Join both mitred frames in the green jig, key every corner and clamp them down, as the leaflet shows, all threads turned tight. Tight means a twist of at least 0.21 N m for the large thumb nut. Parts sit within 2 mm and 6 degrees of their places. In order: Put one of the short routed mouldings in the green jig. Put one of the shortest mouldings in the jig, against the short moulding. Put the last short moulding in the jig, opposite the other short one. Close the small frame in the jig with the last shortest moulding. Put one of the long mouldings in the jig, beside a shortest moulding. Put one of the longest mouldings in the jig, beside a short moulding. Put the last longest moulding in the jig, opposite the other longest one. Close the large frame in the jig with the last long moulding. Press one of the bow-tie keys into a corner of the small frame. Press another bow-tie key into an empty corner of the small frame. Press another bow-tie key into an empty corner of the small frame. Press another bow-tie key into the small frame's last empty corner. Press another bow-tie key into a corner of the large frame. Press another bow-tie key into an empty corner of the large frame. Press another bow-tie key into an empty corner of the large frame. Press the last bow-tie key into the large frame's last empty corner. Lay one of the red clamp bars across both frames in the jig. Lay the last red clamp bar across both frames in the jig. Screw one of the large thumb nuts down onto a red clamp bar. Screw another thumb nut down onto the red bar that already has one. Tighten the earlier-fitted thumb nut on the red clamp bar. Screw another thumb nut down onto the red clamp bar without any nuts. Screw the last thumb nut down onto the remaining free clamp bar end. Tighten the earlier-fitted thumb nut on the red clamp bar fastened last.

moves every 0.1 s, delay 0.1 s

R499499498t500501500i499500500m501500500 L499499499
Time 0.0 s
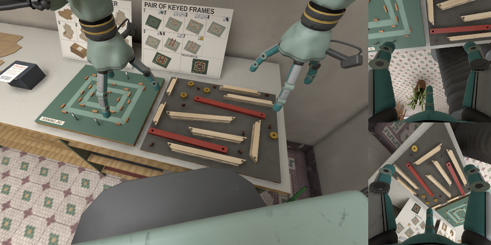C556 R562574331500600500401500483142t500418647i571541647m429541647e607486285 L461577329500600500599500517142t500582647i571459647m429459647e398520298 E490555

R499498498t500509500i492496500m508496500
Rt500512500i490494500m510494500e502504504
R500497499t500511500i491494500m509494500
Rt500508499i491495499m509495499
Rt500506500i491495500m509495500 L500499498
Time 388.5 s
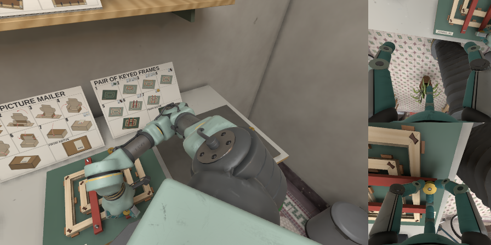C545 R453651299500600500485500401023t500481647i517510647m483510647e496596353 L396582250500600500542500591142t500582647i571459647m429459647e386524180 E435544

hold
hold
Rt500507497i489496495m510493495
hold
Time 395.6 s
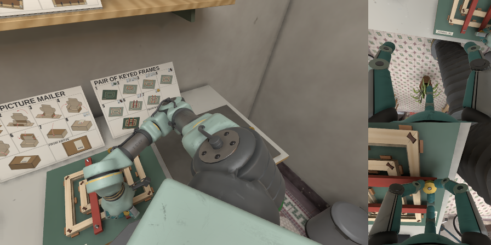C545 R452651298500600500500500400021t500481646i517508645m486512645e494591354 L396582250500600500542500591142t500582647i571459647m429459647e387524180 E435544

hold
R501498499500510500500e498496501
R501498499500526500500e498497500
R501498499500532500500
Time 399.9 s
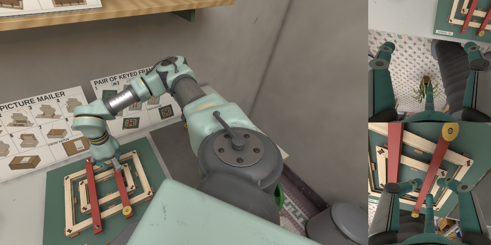C545 R431641339500600500591500541036t500474646i523513646m477513647e494560364 L396582250500600500542500591142t500582647i571459647m429459647e387524180 E435544

R489498523500458500500
R488498524500458500500
R488498524500459500500
R487498524500459500500
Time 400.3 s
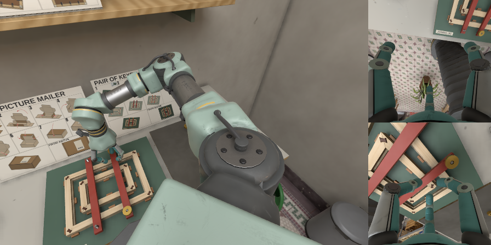C545 R427641348500600500561500579036t500474646i523513646m477513647e491558363 L396582250500600500542500591142t500582647i571459647m429459647e387524180 E435544

R488498523500459500500
R488499523500459500500
R489501522501461500500
R491505517501469500500
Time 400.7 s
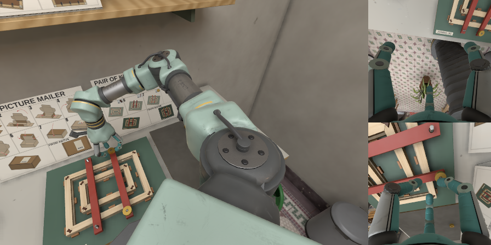C545 R423641356500600500517500598036t500474646i523513646m477513647e488556362 L396582250500600500542500591142t500582647i571459647m429459647e387524180 E435544

R494509511501479500500
R498508505500489500500
R499504502500494501500
R500500500
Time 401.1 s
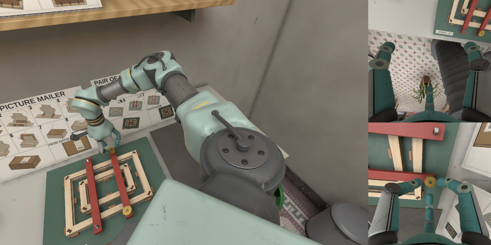C545 R421644360501600500493500600036t500474646i523513646m477513647e486558361 L396582250500600500542500591142t500582647i571459647m429459647e387524180 E435544

hold
hold
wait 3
R501498498
hold
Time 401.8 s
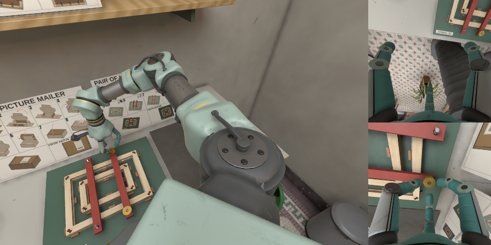C545 R420644361500600500491500600036t500474646i523513646m477513647e486558361 L396582250500600500542500591142t500582647i571459647m429459647e387524180 E435544

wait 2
R501505498
R501511497
R501514497
R501512498
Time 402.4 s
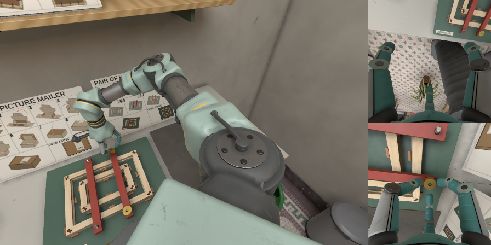C545 R420648360500600500491500600036t500474646i523513646m477513647e486560361 L396582250500600500542500591142t500582647i571459647m429459647e387524180 E435544

R500507499
R501503499
hold
hold
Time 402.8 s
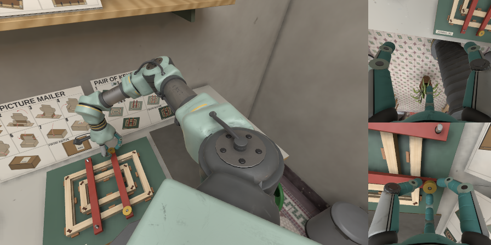C545 R420650360500600500492500600036t500474646i523513646m477513647e485561361 L396582250500600500542500591142t500582647i571459647m429459647e387524180 E435544

R501499498
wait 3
R501498499500501500500t500504500i496498500m505498500
hold
R501498499500502500500t500504500m505497500
